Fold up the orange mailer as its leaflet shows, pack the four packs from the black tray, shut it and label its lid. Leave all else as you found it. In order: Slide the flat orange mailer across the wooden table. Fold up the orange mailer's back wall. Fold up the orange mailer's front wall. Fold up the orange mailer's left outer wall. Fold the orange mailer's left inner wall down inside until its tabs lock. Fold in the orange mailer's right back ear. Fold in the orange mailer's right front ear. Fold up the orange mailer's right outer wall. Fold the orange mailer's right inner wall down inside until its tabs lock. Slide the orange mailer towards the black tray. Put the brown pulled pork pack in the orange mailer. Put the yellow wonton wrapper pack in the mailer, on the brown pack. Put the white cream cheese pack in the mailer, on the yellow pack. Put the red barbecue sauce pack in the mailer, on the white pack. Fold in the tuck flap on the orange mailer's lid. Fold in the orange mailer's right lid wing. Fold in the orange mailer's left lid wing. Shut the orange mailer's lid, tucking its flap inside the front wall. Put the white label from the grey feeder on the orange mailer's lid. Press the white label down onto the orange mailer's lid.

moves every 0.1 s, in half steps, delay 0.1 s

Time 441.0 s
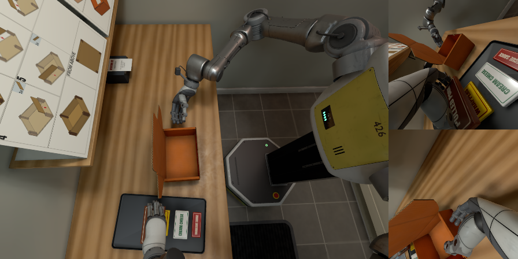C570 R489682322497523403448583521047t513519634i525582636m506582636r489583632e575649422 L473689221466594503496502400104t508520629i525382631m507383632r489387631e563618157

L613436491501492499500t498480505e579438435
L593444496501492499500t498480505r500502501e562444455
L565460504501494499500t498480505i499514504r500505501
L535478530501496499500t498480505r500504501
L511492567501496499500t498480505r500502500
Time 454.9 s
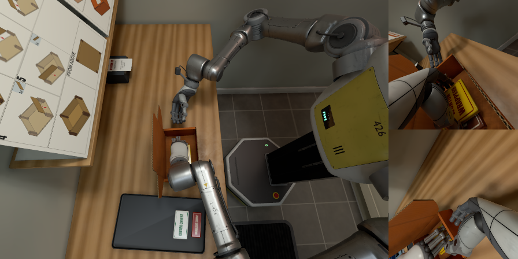C570 R489682322497523403448583521047t513519634i525582636m506582636r489583632e575649422 L491701287491600501508502400104t509509633i525390635m507389635r489389632e539630189

L501498499
hold
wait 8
L503500497
hold
hold
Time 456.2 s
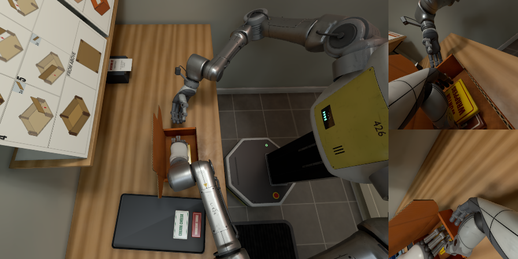C570 R489682322497523403448583521047t513519634i525582636m506582636r489583632e575649422 L490701287491600501508502400104t509512632i525386634m507386634r489385631e539630189

L501498499
hold
L501494499
L501472499
L503446497
L503418494
L503404483t500501499i500499499m500498499r500498499
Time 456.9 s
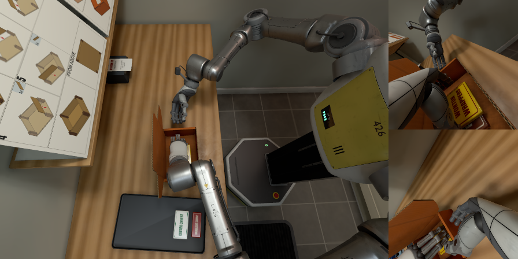C570 R489682322497523403448583521047t513519634i525582636m506582636r489583632e575649422 L490691287491600501508502400104t509512632i525386634m507386634r489385631e539625186

L504418458e503440466
L506446428499502499500t500502499i500498499m500498499r500498498
L506470400r500499499
L504482383501504499500t500502499i500497499m500498499r500498499
L504492374501504499500
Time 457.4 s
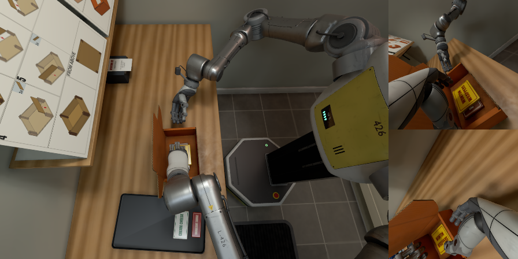C570 R489682322497523403448583521047t513519634i525582636m506582636r489583632e575649422 L491678267490600502506502400104t508514630i525384632m507383633r489383629e546613171

L505498373499506499500t500502499i500498499m500498499r500498499
L505510373499510499500t500502499i500498499m500498499r500498499
L504524377499514499500
L504538385499514499500e533504471
L504546394499512499500
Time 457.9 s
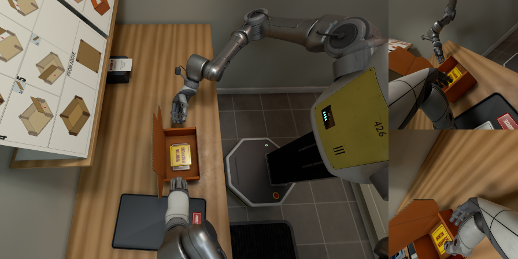C570 R489682322497523403448583521047t513519634i525582636m506582636r489583632e575649422 L492682236491600503496502400104t508516629i525381631m507380632r489380628e560611157

L505542404
L504532421499502499500
L504516452
L503506483
L501500499
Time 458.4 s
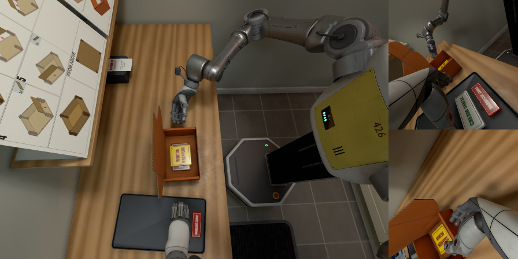C570 R489682322497523403448583521047t513519634i525582636m506582636r489583632e575649422 L492689219491600503493502400104t508517629i525381631m507380632r489380628e565614153

hold
hold
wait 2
L503498503
hold
L501498501
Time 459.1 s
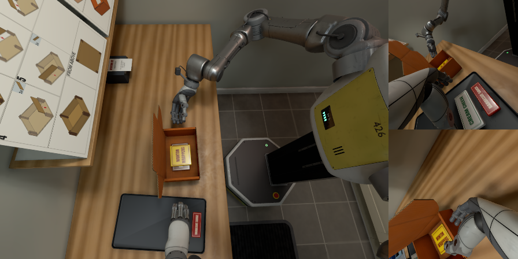C570 R489682322497523403448583521047t513519634i525582636m506582636r489583632e575649422 L492689219491600503493502400104t508517629i525381631m507380632r489380628e565614154

hold
hold
L501532499
L503564497
L504568499500502500500e488534517
L501550499e491526514
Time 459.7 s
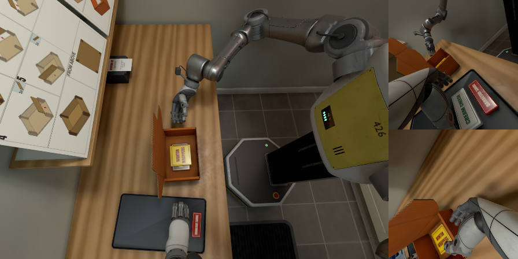C570 R489682322497523403448583521047t513519634i525582636m506582636r489583632e575649422 L492698219492600503493502400104t508517629i525381631m507380632r489380628e564619155

L503534500e496520510
L504524501
L503510500
hold
hold
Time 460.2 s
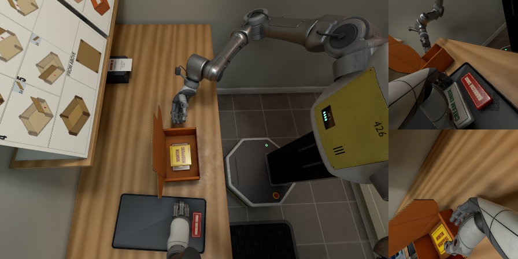C570 R489682322497523403448583521047t513519634i525582636m506582636r489583632e575649422 L492705219492600503493502400104t508517629i525381631m507380632r489380628e564622157

L501498501t500499501i500503502m500502501r500502501
Lt500496503i500506504m500505503r500506503
Lt501492504i500509504m500508504r500509503
Lt501490503i500511502m500510502r500510502
Lt502489502i500511501m500512501r500510501
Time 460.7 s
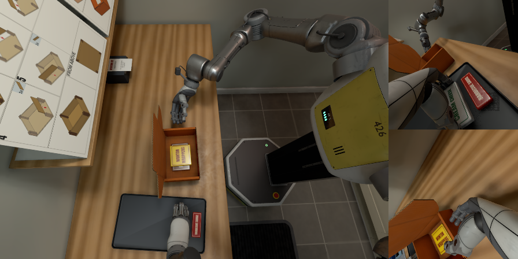C570 R489682322497523403448583521047t513519634i525582636m506582636r489583632e575649422 L492705219491600503493502400104t509510633i525390636m507388635r489390631e564622157

Lt501491501i500511500m500511501
Lt499506498i500498500m500506500r500501500
Lt499501500i500503501m500501500r500501500
Lt500488502i499509501m500503500r500502500
Lt500477503i499516501m500507500r500504501
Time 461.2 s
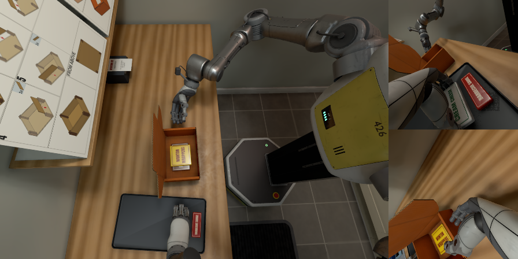C570 R489682322497523403448583521047t513519634i525582636m506582636r489583632e575649422 L492704219492600503493503400098t509508633i525395635m507395635r489395631e564622157

Lt500476503i499517502m500509501r500505501
Lt499476503i499522500m500514500
Lt500472504
L501498499t500471504i499520500
L501492499t500470504i499517501m499510500
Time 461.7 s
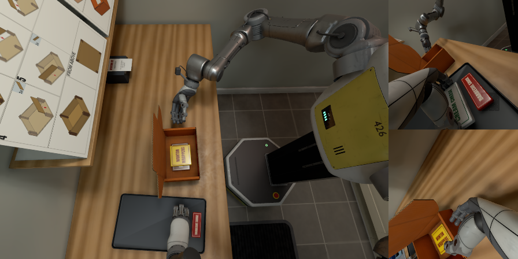C570 R489682322497523403448583521047t513519634i525582636m506582636r489583632e575649422 L492704219491600503493502400096t509510633i525398635m507397635r489397632e564622157

L501476499t500469504r500502500
L503462500t500469504
L504468501t500470504i499518501
Lt500470504r500503500
Lt500470504
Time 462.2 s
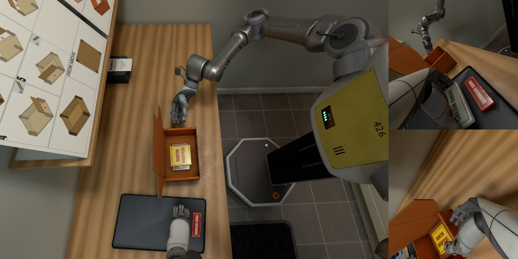C570 R489682322497523403448583521047t513519634i525582636m506582636r489583632e575649422 L492699219491600503493502400096t509509633i525398635m507397635r489396632e564619155

L500498500t500470504
Lt500470504
Lt500470504
L502472517t500470504
L500430547500498500500t500470504
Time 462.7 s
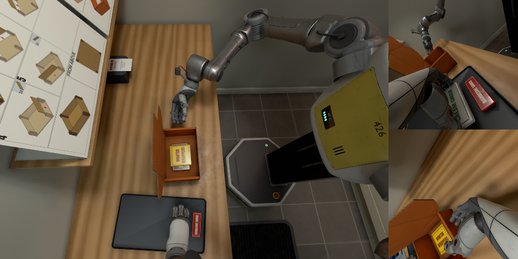C570 R489682322497523403448583521047t513519634i525582636m506582636r489583632e575649422 L492697220492600503493502400096t509509633i525398635m507397635r489396631e564618155

L500406578500496500500t500470504e473458512
L501414599500492500500t500470504e461460523
L499432615500490500500t500470504
L499450623500488500500t499470504
L497470627501488501500t499470504
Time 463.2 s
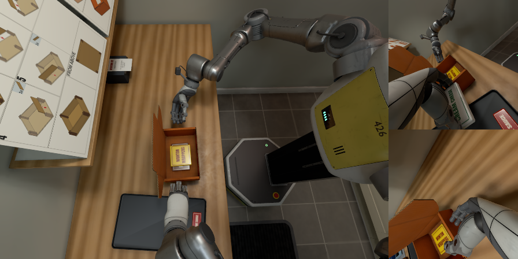C570 R489682322497523403448583521047t513519634i525582636m506582636r489583632e575649422 L491678246492600501500501400096t509509633i525398635m507397635r489396631e555610161

L499490632501492501500t499470504
L500504633501494501500t499470504e438522577
L500514630501494501500t499470504e440526582
L501528610t499470504e453532575
L501548585t499470503
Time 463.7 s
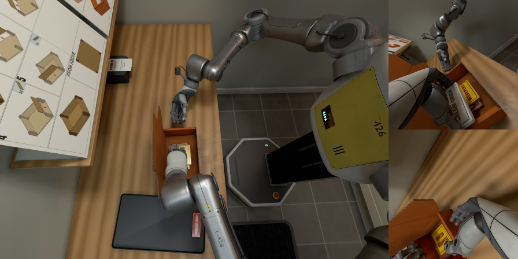C570 R489682322497523403448583521047t513519634i525582636m506582636r489583632e575649422 L490680279492600500506501400096t509509633i525398635m507397635r489396631e540615180

L500564552t499470503
L504576527t499471503r500504500
L501568510t499471503
L503548500t499471503
L503524497t499485503i500509501m500506500r500502500
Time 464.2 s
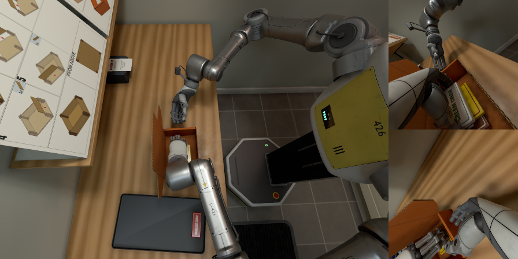C570 R489682322497523403448583521047t513519634i525582636m506582636r489583632e575649422 L490696287492600501506501400095t509509633i525398635m507397635r489397631e538626189

L503508497t500499500i500499500m500500501r500499500
Lt500500499m500499500
Lt500500499i500499500m500499500r500499500
Lm500499500r500499500
Lt500501500i500499500m500499500r500498500
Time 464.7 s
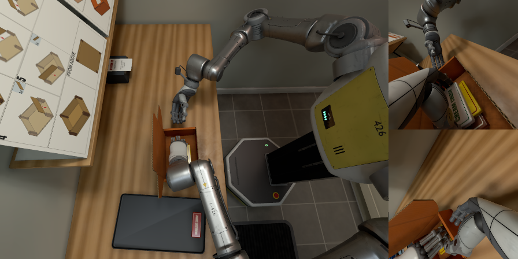C570 R489682322497523403448583521047t513519634i525582636m506582636r489583632e575649422 L490697287491600501506502400099t509511632i525395635m507395636r489395631e538627188

Lt499505497i500495500m500495500r500495500
Lt499510495i500489498m500488497r500488498
Li500488496m500488496r500488497
Lt500504498r500492497
Lt500499500
Lt500498501
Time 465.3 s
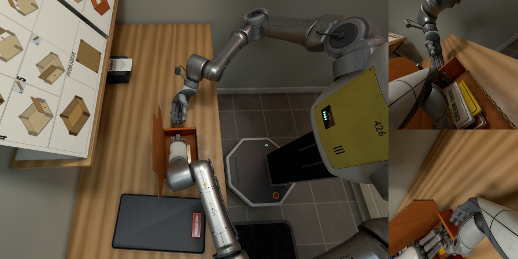C570 R489682322497523403448583521047t513519634i525582636m506582636r489583632e575649422 L490697287491600501506502400104t508520627i525382631m507382632r489381628e539627188

Lt500498501
Lt500498501
Lt500498501
hold
Lt500499501
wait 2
L503474500
L503446497
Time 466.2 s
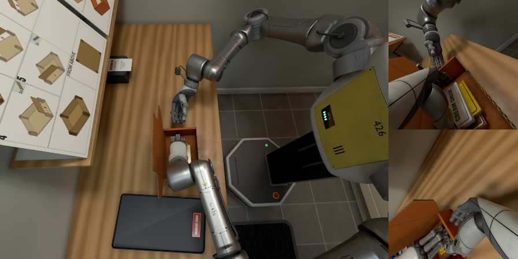C570 R489682322497523403448583521047t513519634i525582636m506582636r489583632e575649422 L490697287491600501506502400104t508516630i525381631m507381632r489381628e538626188

L502420484
L505412468t500499501i500501501m500501501r500501501
L510430441t500496501m500501500
L519464415t500499501m500501501e534460434
L526484394500502497500i500501500r500501500
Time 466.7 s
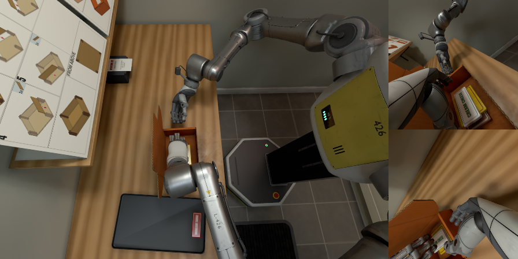C570 R489682322497522403448583521047t513519634i525582636m506582636r489583632e575649422 L491679279490600501506502400104t508514631i525382632m507382632r489381629e542615177

L533490382500504497500t500501500i500502501m500501501r500502501
L536494379499506499500t500497500i500502501m500501500
L538500381499506499500t500492502i500505502m500502500r500503501
L536514382499510499500t500498501i500501500m499500500r500502501
L532528383499514499500t499495501i500504501m500502500
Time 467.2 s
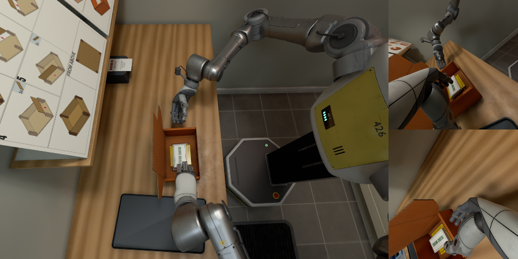C570 R489682322497523403448583521047t513519634i525582636m506582636r489583632e575649422 L499678249490600502502502400104t509510632i525386634m507384633r489384630e560609157

L530538390500514497500t499487502i499507502m500504501e553494460
L529540397500510497500t500480502i499511503m500506501
L526538409499506499500t499507499i500496499m500500501
L524532424
L515518455
